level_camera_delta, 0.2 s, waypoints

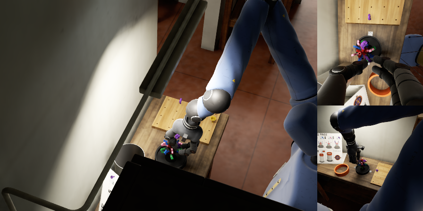R 102 1525 1040, -18 98 11, 93 20 -32, 11, tips 0 -17 176, 15 16 178, -15 16 178. Camera 1655, 1 78 63, 100 -2 0

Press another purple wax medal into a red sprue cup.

R512478495500500500499t500500500i500500500m500500500
